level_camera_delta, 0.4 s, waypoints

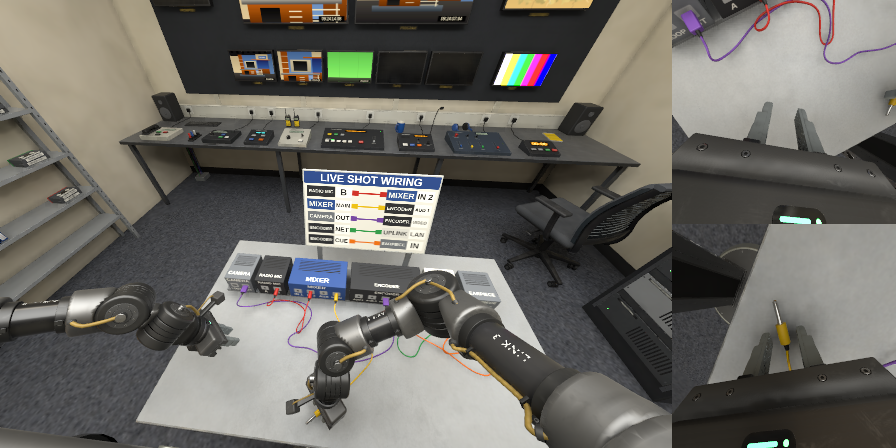R -40 783 115, -14 98 -11, -59 0 81, 35. L -301 668 261, 27 93 25, 70 -1 -71, 32. Base. Camera 799, 0 67 74, 100 0 0

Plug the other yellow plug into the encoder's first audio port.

R500500500500500500465 L500500500 B500500500
